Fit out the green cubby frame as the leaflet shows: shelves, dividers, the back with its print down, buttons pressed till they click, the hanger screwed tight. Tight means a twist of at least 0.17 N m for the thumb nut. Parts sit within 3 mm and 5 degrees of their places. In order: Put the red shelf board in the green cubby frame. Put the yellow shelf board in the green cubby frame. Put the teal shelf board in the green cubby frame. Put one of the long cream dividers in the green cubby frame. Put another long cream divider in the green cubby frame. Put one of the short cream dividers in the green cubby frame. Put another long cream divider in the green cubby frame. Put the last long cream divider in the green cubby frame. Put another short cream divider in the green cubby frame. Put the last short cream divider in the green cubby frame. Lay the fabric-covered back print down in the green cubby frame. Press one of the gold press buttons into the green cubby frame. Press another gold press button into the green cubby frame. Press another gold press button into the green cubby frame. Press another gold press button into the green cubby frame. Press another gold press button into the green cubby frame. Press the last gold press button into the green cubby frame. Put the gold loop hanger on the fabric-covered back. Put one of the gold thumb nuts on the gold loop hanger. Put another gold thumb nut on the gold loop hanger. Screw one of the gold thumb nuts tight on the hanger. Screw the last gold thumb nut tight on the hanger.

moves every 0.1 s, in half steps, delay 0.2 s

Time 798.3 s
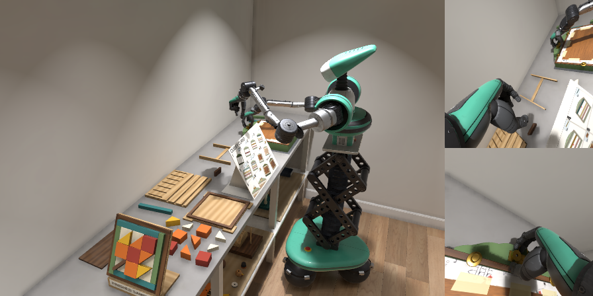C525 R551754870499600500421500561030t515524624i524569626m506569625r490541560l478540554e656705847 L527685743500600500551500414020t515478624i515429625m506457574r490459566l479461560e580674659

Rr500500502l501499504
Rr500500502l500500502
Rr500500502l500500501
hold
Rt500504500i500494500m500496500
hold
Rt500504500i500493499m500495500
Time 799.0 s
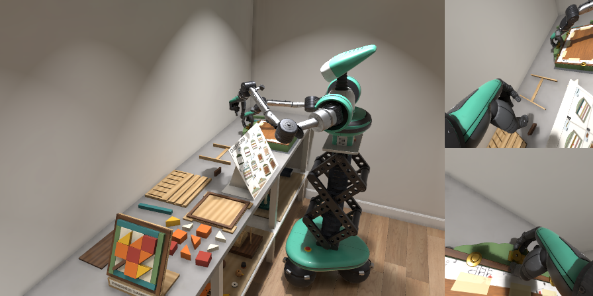C525 R551754870499600500421500561030t515524624i524569626m506569625r490540566l479539559e656705847 L527685743500600500551500414020t515478624i515429625m506457574r490459566l479461560e580674659

Rt500504500i500493499m500495500
Rt500504500i500499500m500495500
Rt500499500m500495500
Rt500503499i499497499m500499499
Rt501512497i498492498m500496498r500500498l500500499
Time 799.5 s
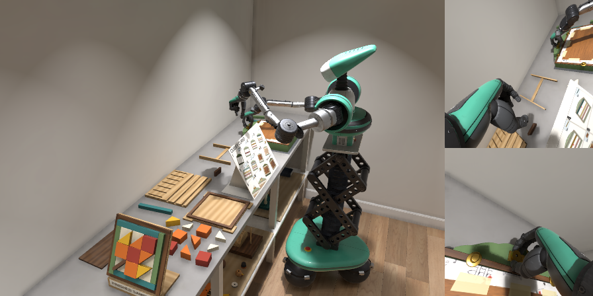C525 R551754870499600500421499561019t515528625i525562626m506562625r490540566l479539559e656705847 L527685743500600500551500414020t515478624i515429625m506457574r490459566l479461560e580674659

Rt502519495i498489497m500493497r500500497l501500497
Rm500493497r500500497
R502498499500508500500m500493497r500500497l501501497
R500498500500522500500t501516495r500500497
R500498500500536500500r500500497l500500498
R500498500500542500500r500500497l500500498
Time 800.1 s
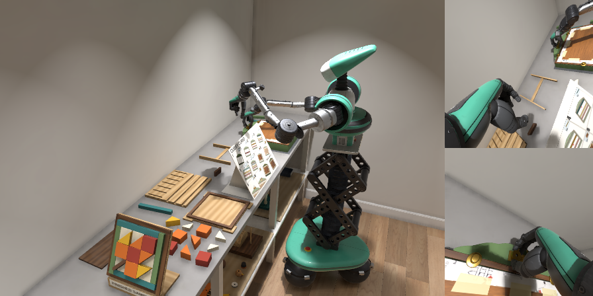C525 R551754870499600500423500564016t515531624i524562626m506561625r490540562l479539556e655705847 L528685743500600500551500414020t515478624i515429625m506457574r490459566l479461560e580674659

R501498502500542500500
R501498502500542500500t503516495r500501497l500501498
R501498502502536499500
R501498502502522499500
Rt504517495r500501499l500501499
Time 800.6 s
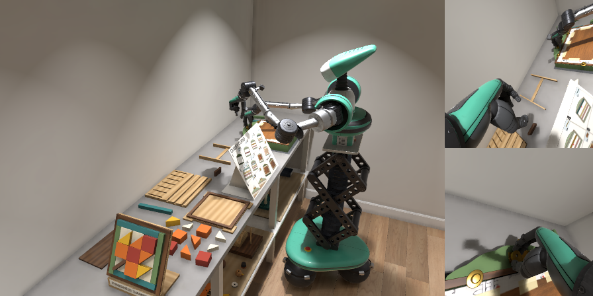C525 R551754870499600500450500587016t514530624i524561626m507561625r490541558l479540553e650706842 L527685743500600500551500414020t515478624i515429625m506457574r490459566l479461560e580674659

Rt504518495i498490497m499492497
Rt505521493i498489496m499491496r500501499l500501499
Rt505524491i497487495m499490495r499501499
R500498500500512500500m500491496
R500498500500528500500r500501499
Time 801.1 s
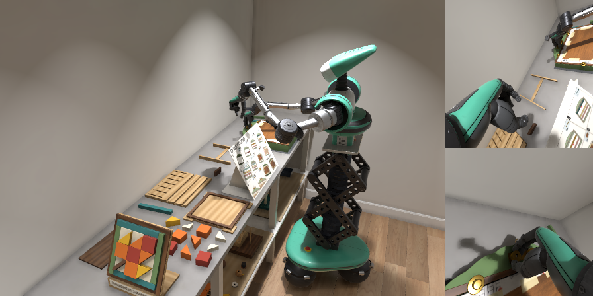C525 R551754870499600500456499590015t514530624i524560626m506560625r490542556l478542551e648706841 L527685743500600500551500414020t515478624i515429625m506457574r490459566l479461560e580674659

R501498502500526500500
R501498502500514500500
hold
hold
R501498502499516498500
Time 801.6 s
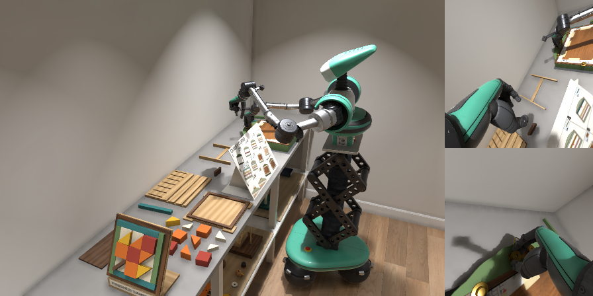C525 R551754870499600500470499595015t514530624i524561626m506560625r490543556l478542551e645705838 L527685743500600500551500414020t515478624i515429625m506457574r490459566l479461560e580674659

R501498502499530498500
R500498500500526500500
hold
hold
hold
